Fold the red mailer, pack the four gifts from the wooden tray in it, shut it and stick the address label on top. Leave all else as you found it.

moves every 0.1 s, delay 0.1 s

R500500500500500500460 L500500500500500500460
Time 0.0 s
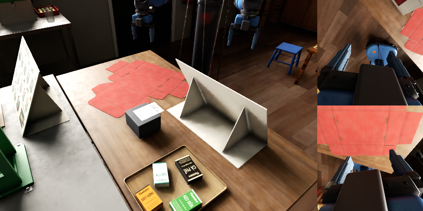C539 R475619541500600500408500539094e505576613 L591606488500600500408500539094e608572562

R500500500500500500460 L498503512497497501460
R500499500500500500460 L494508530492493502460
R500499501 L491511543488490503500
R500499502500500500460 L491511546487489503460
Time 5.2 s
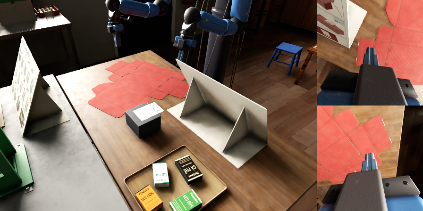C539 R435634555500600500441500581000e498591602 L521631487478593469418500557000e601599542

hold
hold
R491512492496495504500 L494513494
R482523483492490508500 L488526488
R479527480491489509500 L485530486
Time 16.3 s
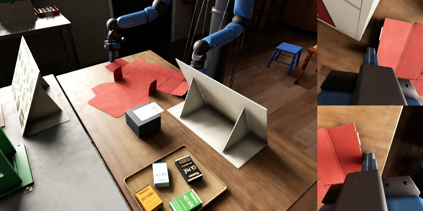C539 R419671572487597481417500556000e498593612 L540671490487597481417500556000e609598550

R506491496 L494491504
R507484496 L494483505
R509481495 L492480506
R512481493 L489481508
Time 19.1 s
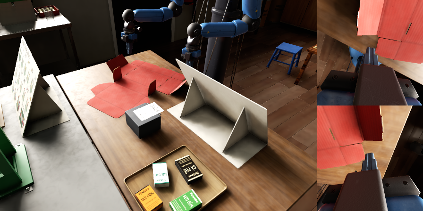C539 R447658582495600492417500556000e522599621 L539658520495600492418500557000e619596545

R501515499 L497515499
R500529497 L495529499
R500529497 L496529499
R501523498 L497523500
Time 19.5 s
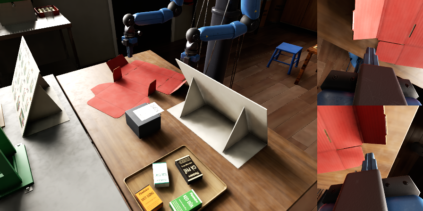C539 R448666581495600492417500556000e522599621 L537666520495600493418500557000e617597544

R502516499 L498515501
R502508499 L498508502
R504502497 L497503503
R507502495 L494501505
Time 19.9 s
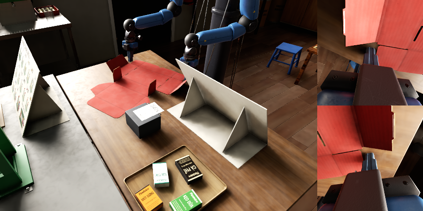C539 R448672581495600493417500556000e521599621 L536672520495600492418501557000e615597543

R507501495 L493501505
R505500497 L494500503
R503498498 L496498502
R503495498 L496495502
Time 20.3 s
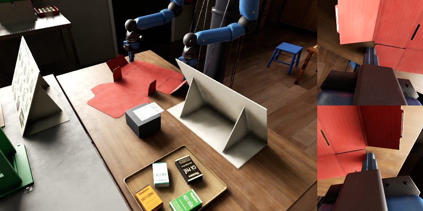C539 R450672579494600493417499556000e523599621 L535672522496600492417501556000e614597542

R504491498 L495490502
R506487497 L494485503
R509483495 L491481505
R512481493 L489479507
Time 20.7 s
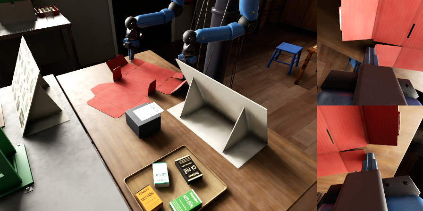C539 R450667579494600493417499556000e523599621 L534668522497600492417502556000e614597542

R515482490 L485480509
R514485491 L485483508
R500493501 L500490499
R484502512 L516500487
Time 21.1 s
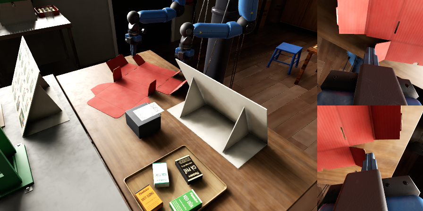C539 R454659577494600493417499556000e526600622 L531659524496600492417501556000e613598541

R480512512 L519512486
R489522508 L512523492
R498526502 L503527499
R504524498 L496524503
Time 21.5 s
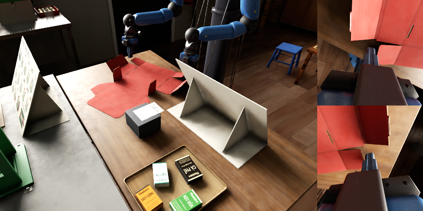C539 R448666581495600492417500556000e522599621 L537666520495600493418500557000e616597544

R506514496 L494513504
R506502496 L494502504
R506491496 L494491504
R506485496 L495485504
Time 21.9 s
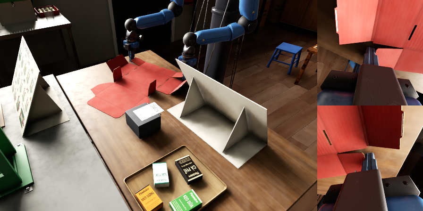C539 R451670579495600493417500556000e523599621 L534670522495600493418500557000e614597542

R508482495 L492482506
R510482493 L490482507
R513484491 L487483508
R515485489 L484485510
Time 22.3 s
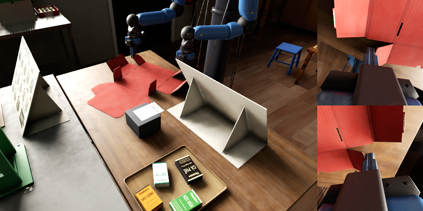C539 R454663577495600493417500556000e525600622 L531663524495600492418500557000e613598541

R518488487 L481488513
R521491486 L479491515
R523498485 L477497516
R523504484 L477504516
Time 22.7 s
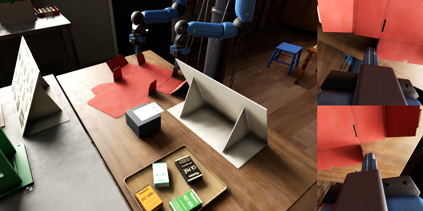C539 R464658570495600493417500556000e529600624 L521658531495600492417500556000e603599538

R521512485 L479512514
R518518488 L482517512
R514519490 L486519509
R511518492 L490518507
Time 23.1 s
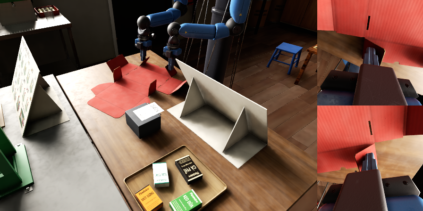C539 R471664565495600493417500556000e531600626 L513664536495600492418501557000e596600538

R507516495 L494516505
R503513498 L497513503
R501507499 L499507501
hold
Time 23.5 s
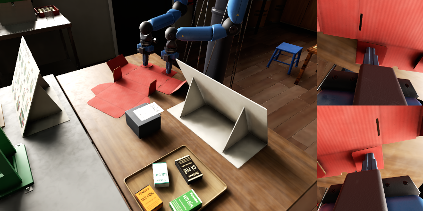C539 R474670563495600493417500556000e531600626 L511670538495600492418500557000e593600538

hold
R492483505 L508483494
R483465512 L517465488
R476458516 L524459484
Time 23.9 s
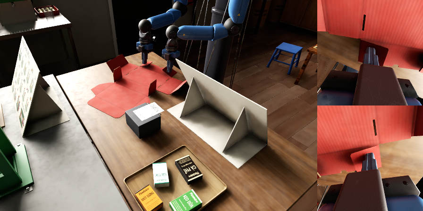C539 R470663565495600492417500556000e531600626 L514663535495600493418500557000e597600538

R476462517500499500511 L526462483500501500512
R486473506499494500500 L519474488500506499500
R498485493497489499523 L509487495500512499526
R505493485496485499500 L502495499500515499500
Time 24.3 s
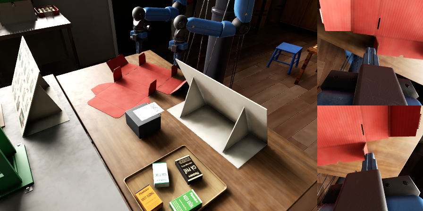C539 R465651568497599489413502549000e529600624 L522651531495600494423500564014e604599539

R509496483495483499536 L500498501500516499526
R511497482495483499500 L499498502500517499500
R512498482494483499540 L499498502500518498515
R512498482494483499540 L499499502500518499500
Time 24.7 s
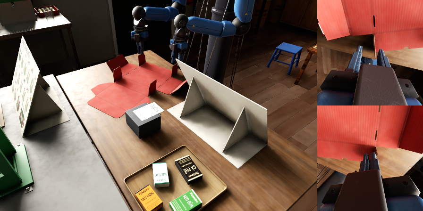C539 R468650561501598483404506527013e528600623 L522651531495600495440501580047e604599539

R511499482495484499540 L499499502500517499515
R511500481495483499527 L499499502500517499500
R511501482494483499525 L498499502500517499515
R511501482494483499500 L499499502500517499500
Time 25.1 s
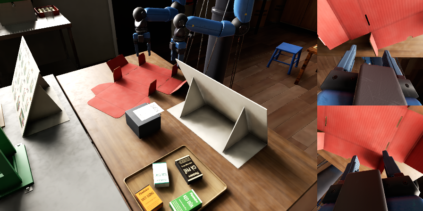C539 R474650552509596475400509498074e527600622 L521650532495600496466502594082e603599539

R512501483495483499500 L499498502500517499500
R512502483495484499500 L499498502500517499500
R512503483495484499500 L499499503500517499500
R511503482494483499500 L499499503501517499500
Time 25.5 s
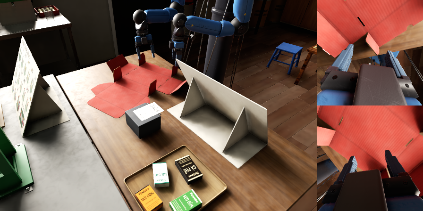C539 R479651544517594471404509472074e524599619 L521650533496600497492502600083e602599539

R511504483494483499500 L499498502501517499500
R512505483495483499500 L499499501500517499500
R512505483495483499500 L499499502500517499500
R511505483495483499500 L500499502500517499500
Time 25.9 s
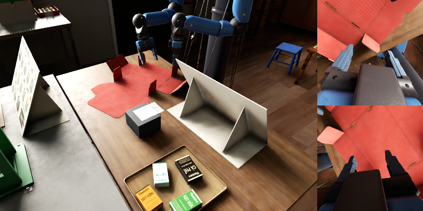C539 R484652537525592469414507450074e522599616 L520649534497600499515501599083e601599539

R511506483494484499500 L500499502500517499500
R511507484494484499500 L499499502500517499500
R512508484495483499500 L499498502500517499500
R512508484495483499500 L499498502500517499500
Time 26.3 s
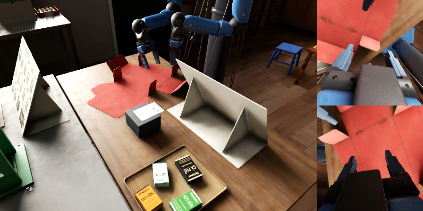C539 R489655530535589469429503429074e519598611 L520649535498600500540501591083e600600538

R510508485495485499500 L499499502500516499500
R507505491497491499500 L499499501500509499500
R502501497499497500500
hold
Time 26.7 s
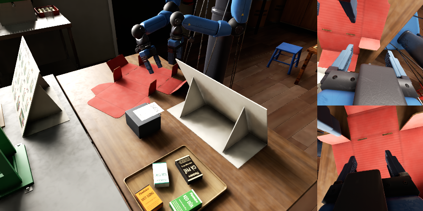C539 R492658525541586472444500417074e515596605 L519648535500600500556500583083e599600538

L501500501500500500500
R500501501 L501502501
R502510501500500500500 L502513500
R503519500 L503525500
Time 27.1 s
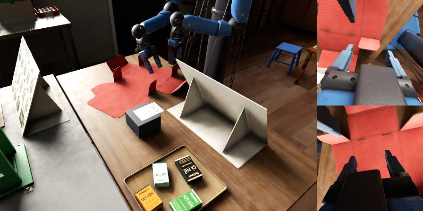C539 R493660525541587472443500418074e515596605 L520651535500600500557500582083e599600538

R502523500 L502530500
R501523500 L500528500
R500519500 L499522500
R500514500 L499516500
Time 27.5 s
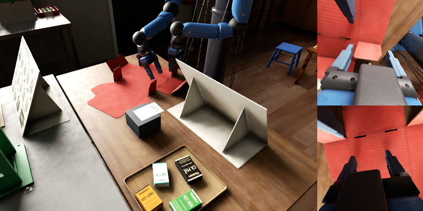C539 R493670525541586472444500417074e514596603 L520663535500600500556500583083e600600538

R500510500 L499512499
R500513501 L499509498
L496501495
L494493492
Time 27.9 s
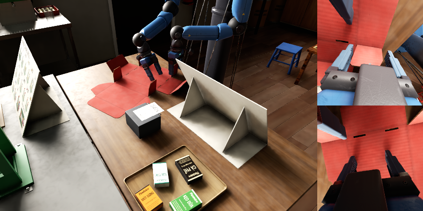C539 R493670525542586471444500417074e513595602 L520666535500600500556501583083e599599538

L493486490
L492483489
L491483487
L489485484
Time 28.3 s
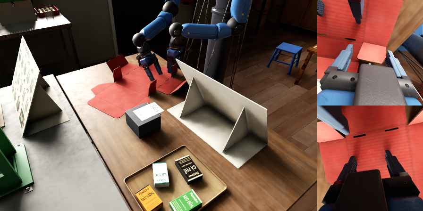C539 R493670525542586471444500417074e513595603 L518660532500600500556500583084e598600538

L487487482
L486489480
L484493478
L484496477
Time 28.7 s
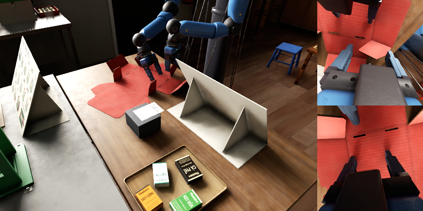C539 R493670525542586471444500417074e513595602 L514654525500600501557499582085e593600538

L484500477
L484503477
L485506477
R500510501 L486509479
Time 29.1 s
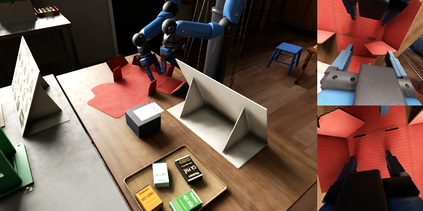C539 R493670525542586471444500417074e513595602 L508652516500600501557499582084e584599535

R500491501 L491508486
R500469501
R500451499
R503450503
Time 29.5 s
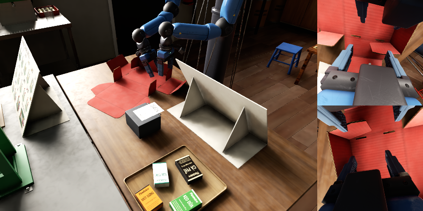C539 R493661525541586472443500418074e515596605 L505653512501600501557499582083e582599534

R510462513
R517479524
R519496528
R516510525500499499460
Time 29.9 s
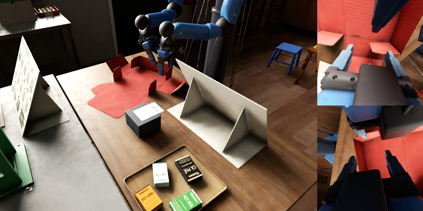C539 R498648532541587471443499418074e520598612 L506653512500600501556500583083e582599535

R510522514500499500460
R503530505500500500460
R500532501
R499529499
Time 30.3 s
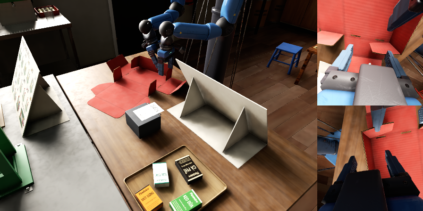C539 R502658538541586471444500417069e525599618 L505653512500600501556500583083e582599535

R500517499500500500468
R500505500
hold
R500500500501500500466
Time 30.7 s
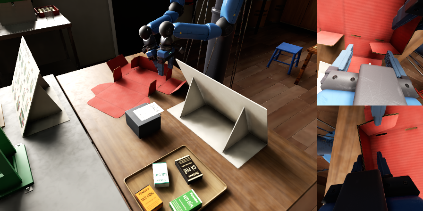C539 R502664537542586471444500417034e524599617 L505653512500600501556500583083e582599535

R500500500
R499500499 L501504500499499500503
L500503500
L499499500500500500500
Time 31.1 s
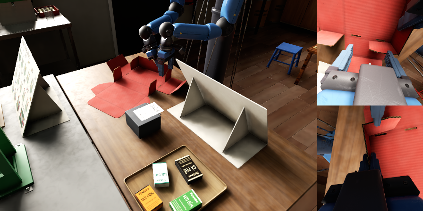C539 R501664537542586472444500417008e524599617 L506654512500600500556500583083e582599535

R500501500 L497489496
R500502500500500500500 L493480490
L485485479
L478495470
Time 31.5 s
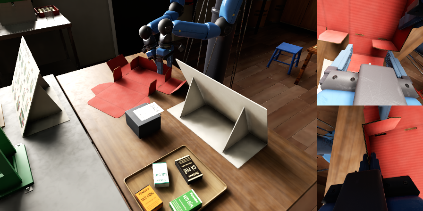C539 R501664537541586471444499417008e524599617 L502648508500600500556500583085e577598533

L475500466
L475500466
L476500467
L478500469
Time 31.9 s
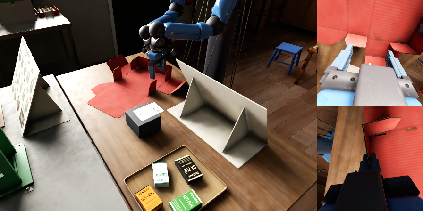C539 R501664537541587471444499417007e524599617 L493648495500600500556500583085e567595527

L487500480
L495500493
hold
L500499501
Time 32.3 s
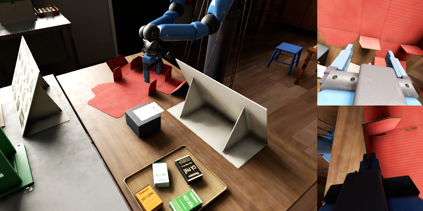C539 R501664537541587472444499417007e524599617 L488648488500600500556500583085e560592522

L500501501
R500502501 L499509501
R499503501 L499518501
L499521500
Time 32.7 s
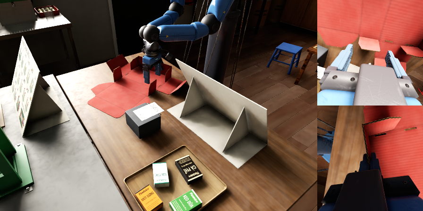C539 R501664537541587471444499417007e524599617 L488651488500600500556500583085e560592522

R499504501 L500521500
R500505501 L500521501
R500506501 L500521501
R500507501 L500520500
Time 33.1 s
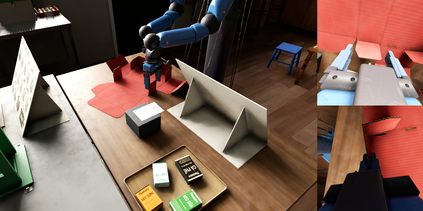C539 R501664537541587471444499417007e524599617 L488661489500600500556500583085e559591522

R500508501 L500518500
L501508503
L503495506
L505487508
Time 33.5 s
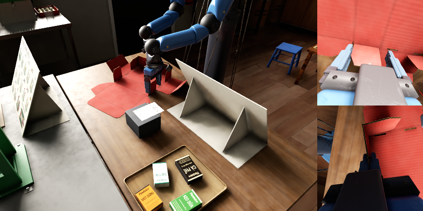C539 R501664537541587471444499417007e524599617 L489664489500600500556501583086e560592523

L508485511500500499497
L510485513501500499500
L512486516
L513489518
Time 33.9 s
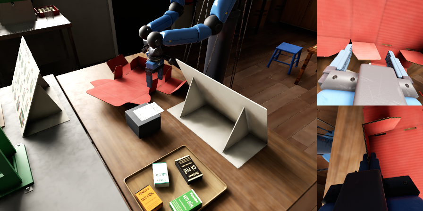C539 R501664537541587472445499417008e524599617 L492657493498600498556503583088e566594526

L514492519
L515495520
L515497521
L516500521
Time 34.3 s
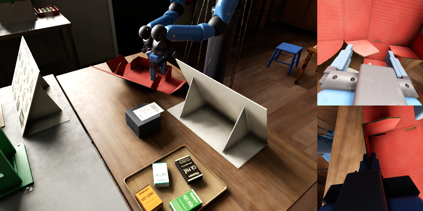C539 R501664537541587472445499417007e524599617 L497652501498600498556503583085e572597530

L515503520
L515506520
L514508519502500498486
L510508513
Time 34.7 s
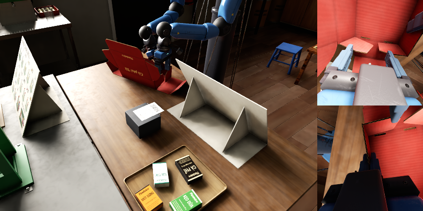C539 R501664537541587472445499417007e524599617 L503653509498600498556502583084e579598534

L505508506
L502508503
L502507502
L502507502
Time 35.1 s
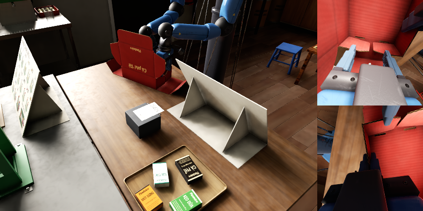C539 R501664537541587472445499417007e524599617 L504654511499600499556501583070e580599534

L503509503
hold
hold
R499501499500500500500
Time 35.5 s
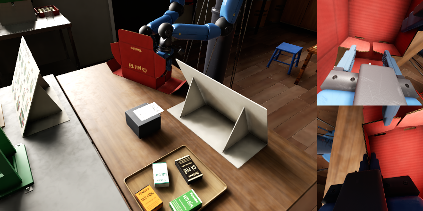C539 R501664537541587472445499417007e524599617 L504654511499600499556501583069e580599534

hold
hold
hold
R499500500
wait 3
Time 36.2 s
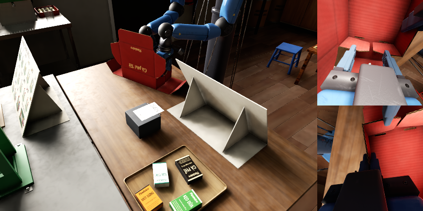C539 R501664537541587472445499417007e524599617 L504654511499600499556501583069e581599534

R499500500500500500523
hold
hold
hold
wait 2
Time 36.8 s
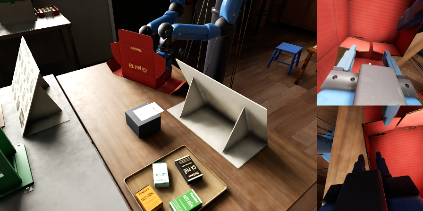C539 R501664537541587472445499417030e524599617 L504654511499600500556501583069e581599534

R500500499
R500489499501501500500
R500471500
R493466502501504500503
R483473505501508500506
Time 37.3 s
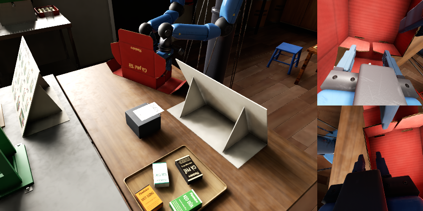C539 R501656537540587472443499418030e525599618 L504654511499600500556501583069e580599534

R474483507502512501500
R467491508503515501510
R464495508503517502500
R463497509503518502504
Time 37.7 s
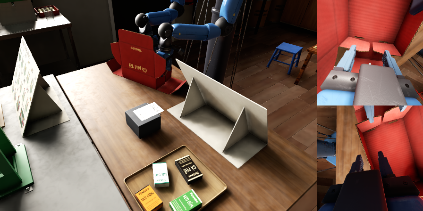C539 R489649541533588467428501430040e524599618 L504654511499600500556501583069e580599534

R463498509503518502500
R463498509504517502503
R463498509504517502500
R464499509503517502504
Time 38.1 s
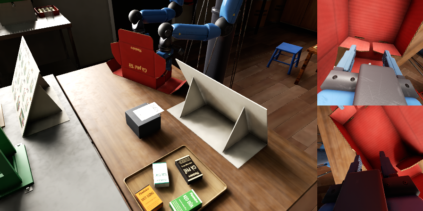C539 R475648544522591464414501449047e522599618 L504654511499600500556501583069e580599534

R464500510503517503500
R463500510503517503500
R463501510503518502500
R463502510504518502500
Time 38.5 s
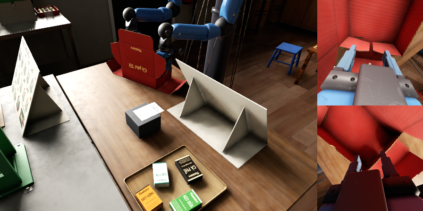C539 R459648549510593464404500474051e518598616 L504654511499600500556501583069e580599534

R463502510504517503500
R464503510503517502500
R463503510503517502500
R463504511504517503500
